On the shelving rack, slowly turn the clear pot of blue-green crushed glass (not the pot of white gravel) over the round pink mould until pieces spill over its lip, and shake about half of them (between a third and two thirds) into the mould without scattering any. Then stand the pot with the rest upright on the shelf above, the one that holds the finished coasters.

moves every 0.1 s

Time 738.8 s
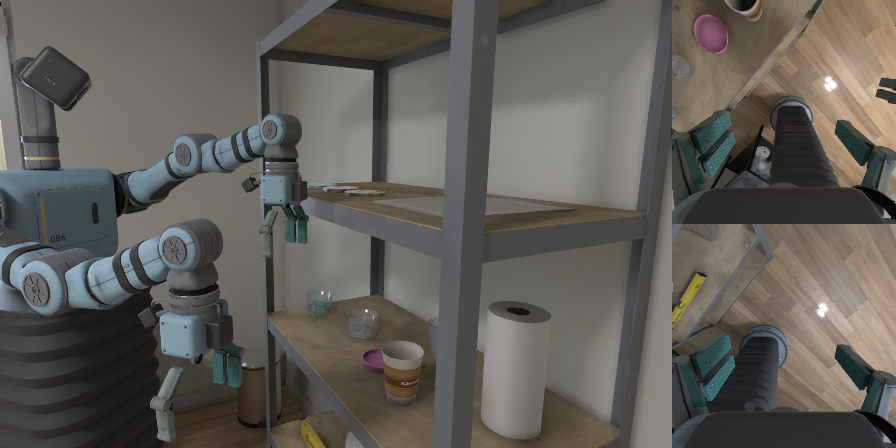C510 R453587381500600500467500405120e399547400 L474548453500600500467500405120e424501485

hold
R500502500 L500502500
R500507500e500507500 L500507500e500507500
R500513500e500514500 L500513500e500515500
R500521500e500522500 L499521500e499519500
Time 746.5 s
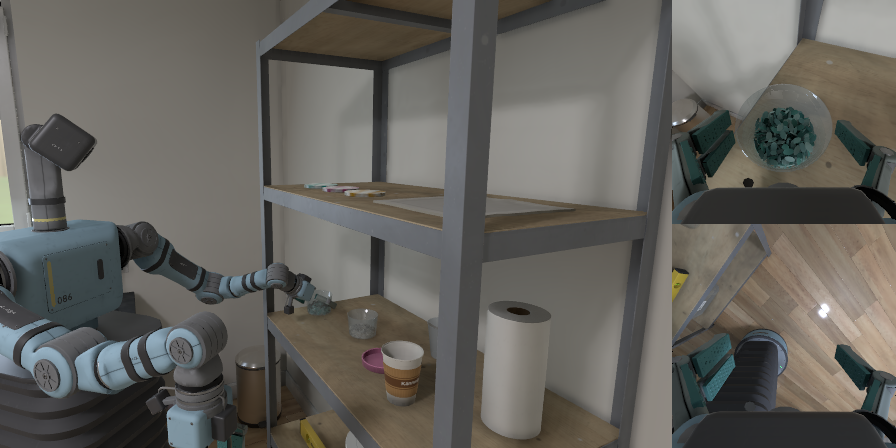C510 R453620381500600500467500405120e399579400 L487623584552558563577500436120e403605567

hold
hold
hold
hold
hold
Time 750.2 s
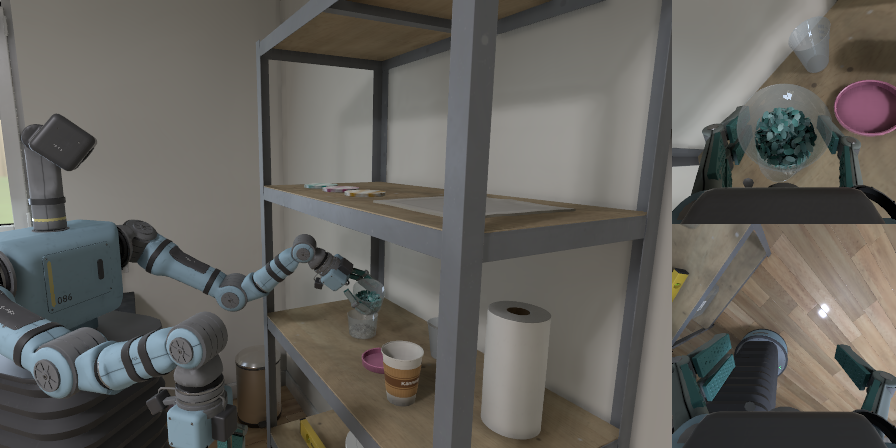C510 R453620381500600500467500405120e399580400 L524599524577563514477547415083e430595527

L515509479513514501500
L514512480513515501500
L513514482513514499500
L513516483512514499500
L512516486511513499500
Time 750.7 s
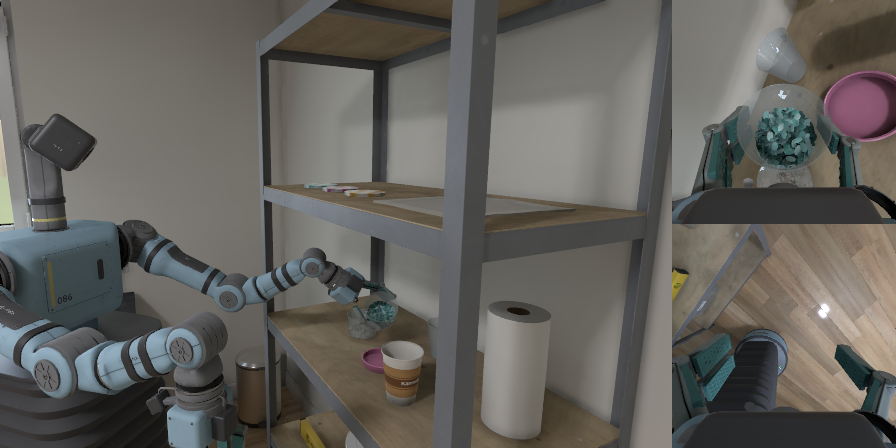C510 R453620381500600500467500405120e399580400 L532606515579561508457564436083e431593520

L510515489510511499500
L506512493507508499500
L503509496504505499500
L501505498502503499500
hold
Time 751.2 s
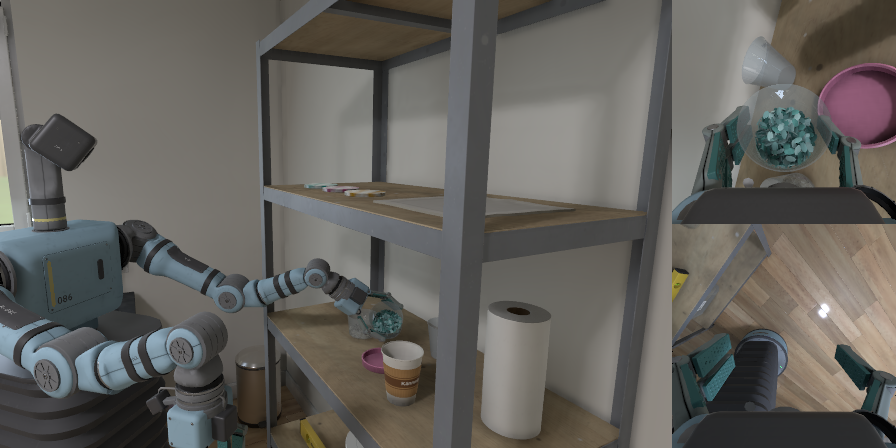C510 R453620381500600500467500405120e399579400 L535610512581559505452570447083e431593519

hold
hold
hold
hold
hold
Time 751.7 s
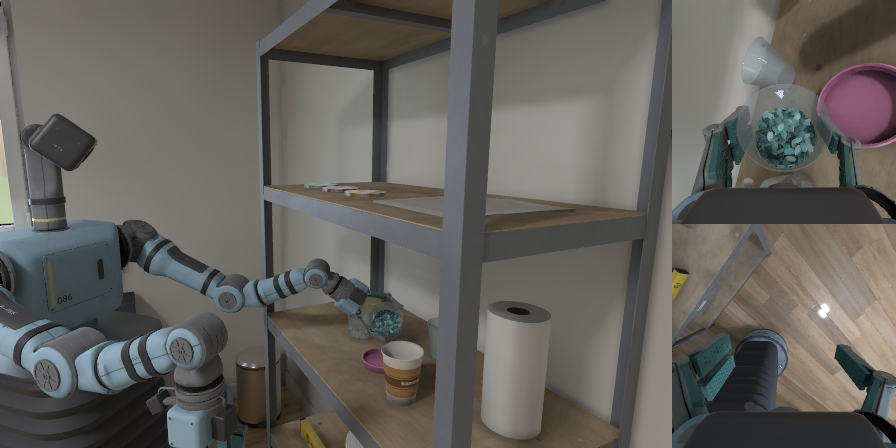C510 R453620381500600500467500405120e399579400 L535610512581559505452570447083e431593519

hold
hold
hold
L500499500502501501500
L500499500503502502500
L500500499506504502500
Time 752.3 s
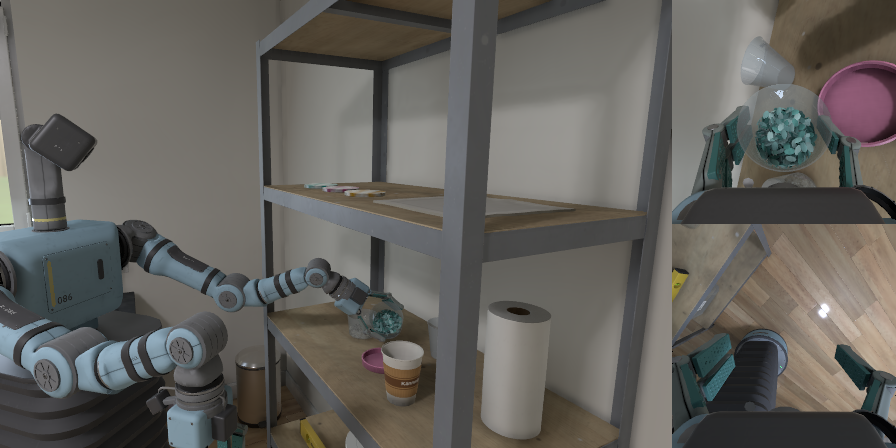C510 R453620381500600500467500405120e399579400 L535610512580560505450571449083e432592519

L500501499508506503500
L500501498509507504500
L500501498509508505500
L500502498509508504500
L501502498509508504500
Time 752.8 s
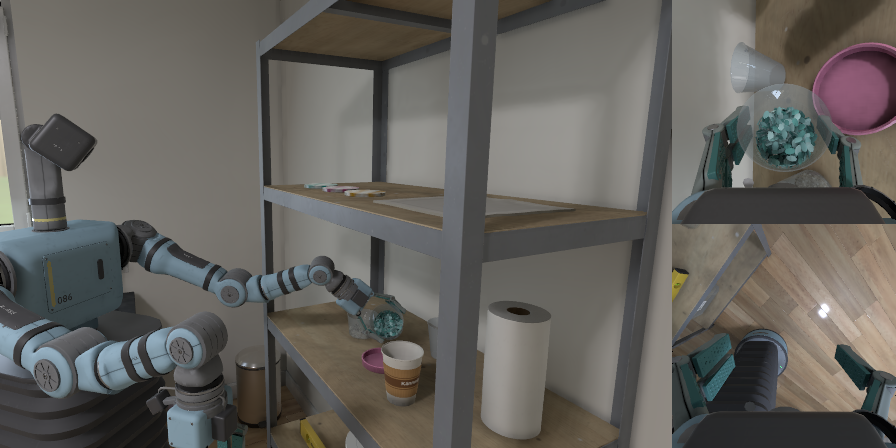C510 R453620381500600500467500405120e399579400 L535611511576564505440573468083e433588518

L501502497509508504500
L501502497509508504500
L501501497508508503500
L501501497508508503500
L500501497508507503500
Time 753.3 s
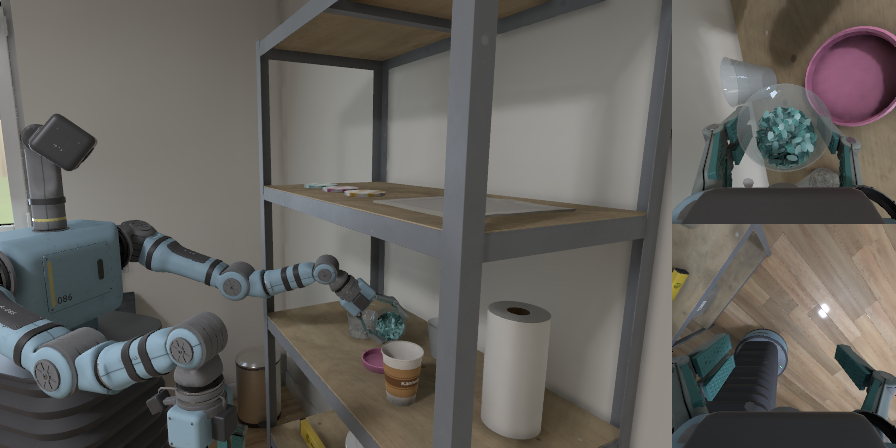C510 R453620381500600500467500405120e399579400 L536613510573569504432573488083e435583516

L500501496508507503500
L500501496507507502500
L500500496507507502500
L500500497507507502500
L500500497507507502500
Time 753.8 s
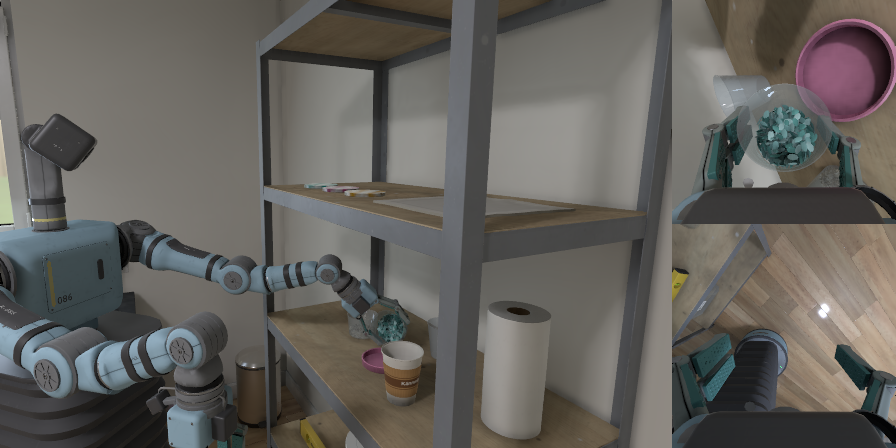C510 R453620381500600500467500405120e399579400 L536614508570571505429570507083e437578514

L500499496507507501500
L500499495507507500500
L500499495506506498500
L500499495506505497500
L499499496506505497500
